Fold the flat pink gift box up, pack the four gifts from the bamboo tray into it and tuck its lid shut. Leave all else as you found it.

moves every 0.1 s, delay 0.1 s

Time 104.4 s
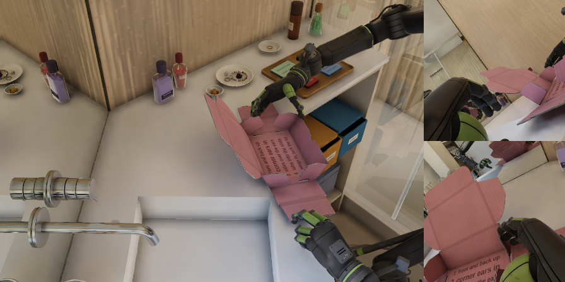C543 R549696496497533406400503505096t514481619i521614620m504612622r488612619l472609599e644660563 L554700403452558566533581452041t515481624i523425626m506426626r490460566l478461560e610639315

hold
hold
hold
hold
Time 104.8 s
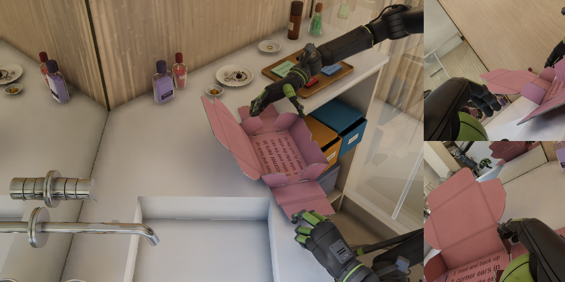C543 R549696496496533406400503505096t515481619i521613620m504614621r488614617l472611597e644660563 L554700403452558566533581452041t515481624i523425626m506426626r490460566l478461560e610639315

hold
hold
hold
R498498508504496501500t500498499i500502499m500502499r500502499l500502498 L504488512495505498500t500501500i500499500m500498500
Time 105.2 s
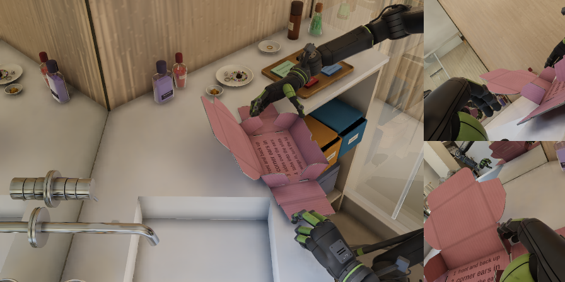C543 R549696496496533406400503505096t515481619i521613620m504614621r488614617l472611597e644660563 L554700403452558566533581452041t515481624i523425626m506426626r490460566l478461560e610639315

R494497516509491503500t500497498i500504497m500504497r500504497l500504497 L507478523491509495500t500503500i500497500m500497500
R493496520511489504500t497496498m500504497 L509474528488510494500
R493497519510489505500t500497498i500504496m500505496r500505497l499505495 L510473531487511494500t500504500i500496500m500496500
R492497517510489505500t499496498i500503498 L510472531487511493500
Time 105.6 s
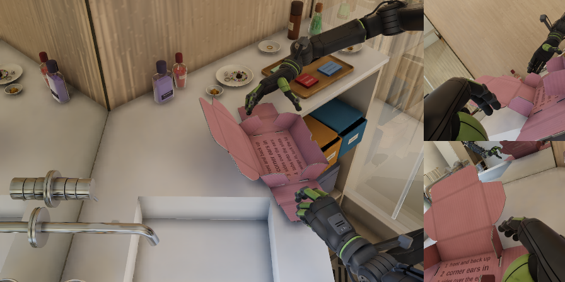C543 R546695504508546412401497490096t513477617i521617617m504618618r488618614l472614595e638657564 L558691414467572561531569435047t515484624i523422625m506422626r490460566l478461560e609632313

R492498514509490504500t502496497i500505497m500504497r500505497l499504496 L509474530488510493500t500504500i500497500m500496500
R493500510506492502500t500496497m500503498 L506481527489508495500
R493502504503495501500t501497497r500502498 L503487523490506496500
R493503501502496501500t501498499 L502489522491505496500i500499500
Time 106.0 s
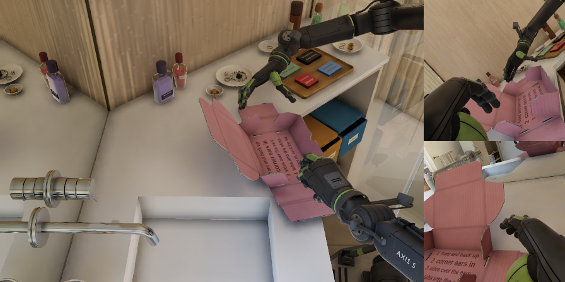C543 R543696509516555418403495477096t514472613i521622614m504622615r488623612l472615594e631656562 L561683426481584551527554420053t515487624i523420625m506419626r490460566l478461560e600629316

R491505500502496501500t501497498i500503498m500503498r500503498l499504496 L501491526490505496500t500502500i500498500m500498500
R489508499501496500500 L499494534486505496500
R487509497500496500500t500496496i500504496m500504496r500504496l498507493 L496496540484505495500t500503500i500497500m500497500
R486510497500495500500m500503497r500503497 L494498543483504495500
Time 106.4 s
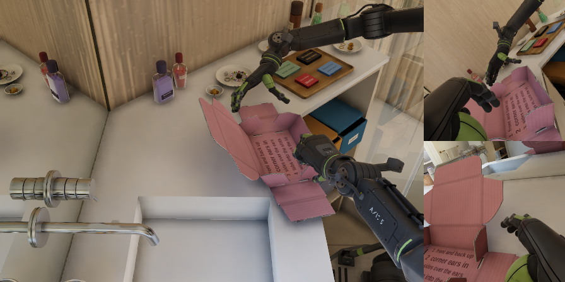C543 R538700509521556420404495471096t515468611i521625612m504625613r487626609l471618591e623659557 L561681439491594534523535409057t515489624i524417625m506417626r490460566l478461560e581627328

R489507498 L494502543482504496500t500503500i500496500m500497500
L494506544483503496500
L495515543485503497500t500504500i500497500m500497500
L495527539487502497500t500503500i500498500
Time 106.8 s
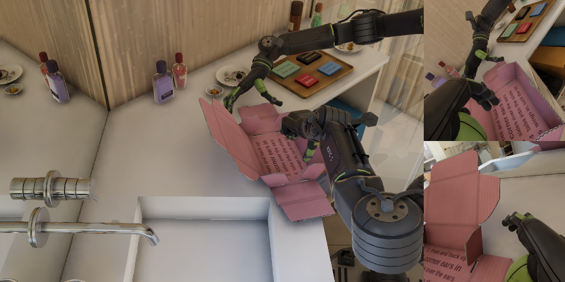C543 R535702508524556421405495468096t515467609i521626610m504627611r487628607l470623586e619660554 L557686457498600508520509402064t515492624i524414626m506414626r490460566l478461560e561625355

L495535530491501498500t500503500i500498500m500497500
R501499499500499500500 L496539519496500499500
L498538509499500500500t500502500i500498500
L499535502t500501500
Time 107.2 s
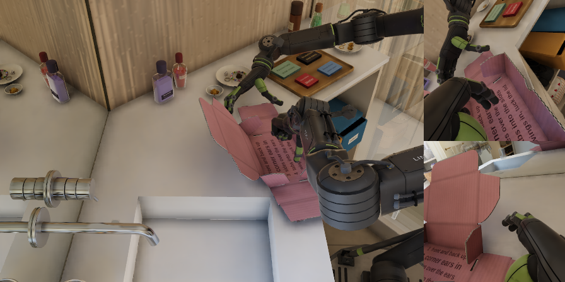C543 R535702509524556421406495467096t515467609i521626610m504627611r487628607l470623586e619660554 L555703467501600499519498402069t515495624i524412626m506411626r490460566l478461560e557633370

L500525500
L501510500
hold
hold
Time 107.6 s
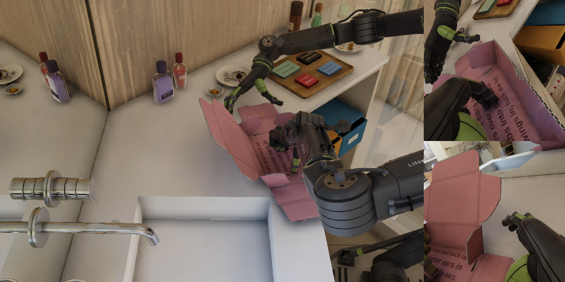C543 R535702508524556421406495467096t515467609i521626610m504627611r487628607l470623586e619660554 L555709467500600499519499402070t515495625i524411626m506411625r490460566l478461560e558638371

hold
hold
R500499498 Lm501499500
R500498497 L500499497
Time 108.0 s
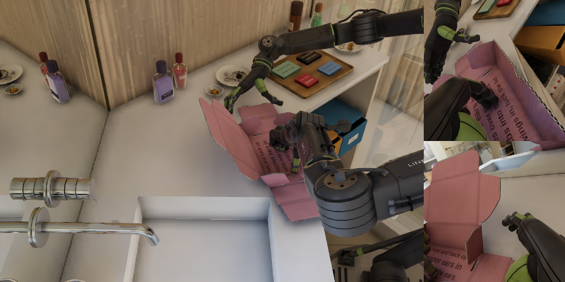C543 R535702508524556421406495467096t515467609i521626610m504627611r487628607l470623586e619660554 L555709467500600499519499402070t515495625i524411626m506411625r490460566l478461560e558638371

Lm501498500e499497501
Lm500499500
R501499499
Lm499500500
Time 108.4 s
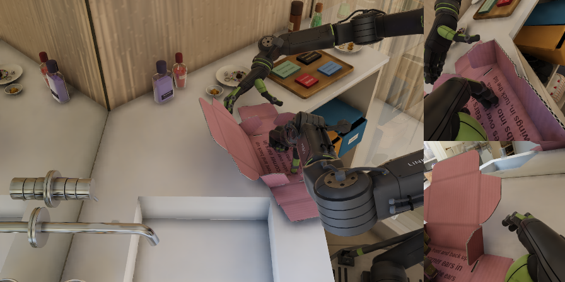C543 R535702508524556421406495467096t515467609i521626610m504627611r487628607l470623586e619660554 L555709467500600499519499402070t515496624i524411626m507410625r490460566l478461560e558637371

L501500499
L501502499
L501505499m500501500
L501508498
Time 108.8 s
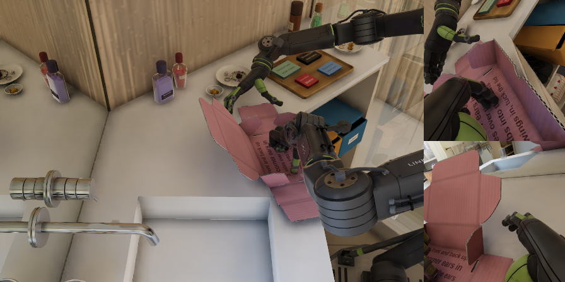C543 R535702508524556421406495467096t515467609i521626610m504627611r487628607l470623586e619660554 L555709467500600500518500402070t515496624i524411626m506411625r490460566l478461560e558637371

L501510498
hold
L501510497m500498501
hold
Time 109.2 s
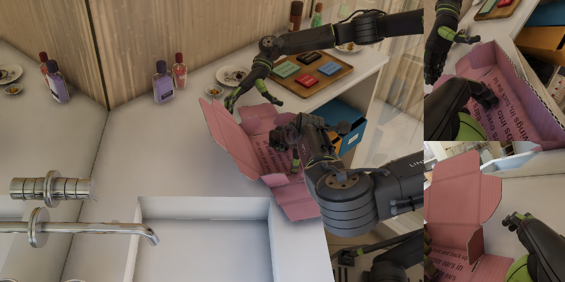C543 R535702508524556421406495467096t515467609i521626610m504627611r487628607l470623586e618660554 L555709468500600500518501402070t515497624i524412625m506412625r490460566l478461560e558638371

Li500498500
R498499498t500498498i500502498m500502498r500502498l500502498 Lt500498500m500497501
R487502490502498501500 L501512496i500497500
R478505479503496501500t500497498i500503498m500503498r500503498l499502497 L501513496
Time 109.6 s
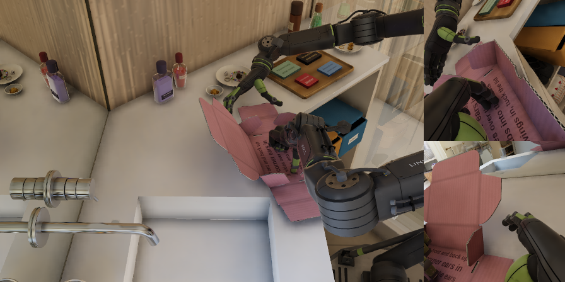C543 R533702506525557422406495466096t515465608i521628608m504629609r487629606l470623586e615660552 L555710468499600501518501402070t515497624i524412625m506412625r490460566l478461560e558638371

R485507468501495500500 L501514496m500496501
R500508464499496499500t500499499m500501499r500501499e493506489 Lt500497501i500496500
R521506474e516506508 L501514496498499500500
R537501489499500500500e534504522 Lm500495502
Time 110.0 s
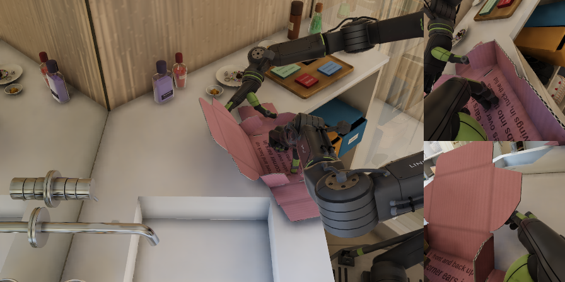C543 R533706493530557423408495461096t515464606i521630607m504630608r487631605l470623586e612663548 L555709467500600500518501402070t515496624i524412626m507412625r490460566l478461560e558638371

R540500499499502500500e538501524 Lm500495501
R532499502499505500500e535498521 L501514497t500497500i500496499
R519499500500510500500
R508499497500514500500t500504504i500498501m500494505r500494505l502494507
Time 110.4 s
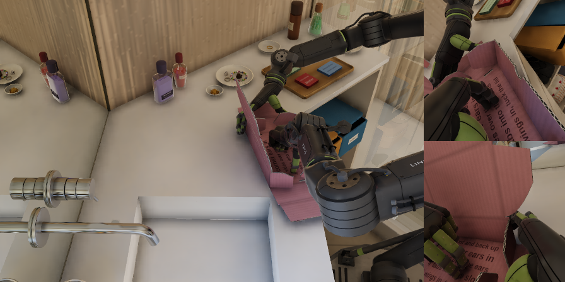C543 R546706493523556421405495469096t515464606i521631607m504630608r487631604l470623586e628662557 L555710468499600500519500402071t515497624i524409625m507412625r490460566l478461560e558638372

R502498497500510500500t500512510m500488510r500488510l502489511 Li500499500m500494502
Rm500488510r500488510 Lt500495500i500502500
R499499495500501499500t504512509m500496503r500489508 Li500502501m499492503
R499500494500501498500t504511508m500502497r500494504 Lt500494501
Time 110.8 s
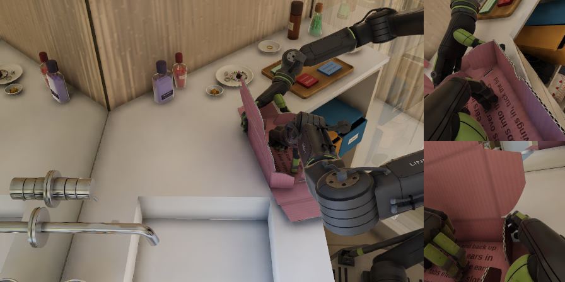C543 R546705494516557419403495477096t511468611i521629608m504624616r487618615l472612597e631661559 L555710468499600500519500402072t515498624i524409625m507413624r490460566l478461560e558638371

R500500494500500497500t504508506m500496501r500501499l500504496 Lt500493501i500502501m499491502
R499499495500500497500t504502501i500498502m500492504 Li500503500m499490502
R498498495500501497500t505499498m500491505 Lt501493501m499490502
R498498496501501497500i500496503m500490505l499502498 Lt501492501m499489502
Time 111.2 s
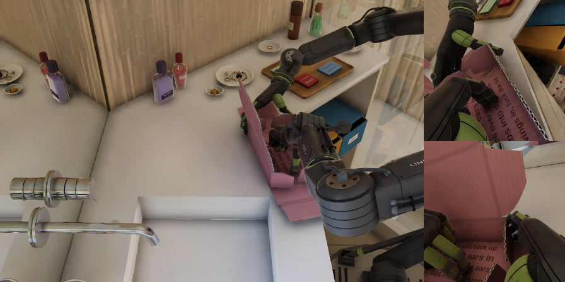C543 R546704493518556419403499478096t511471613i521628609m504622616r487619614l473613596e630660559 L555709468499600500519501402071t515497624i524411625m507413625r490460566l478461560e558638371

R499497497t505504502i500496503r500498501l499501499
R500497497500500498500t505507504i500496502m500493503 L501514496m499489502
R500498497500500498500
Lt501492500i499501501m499488502
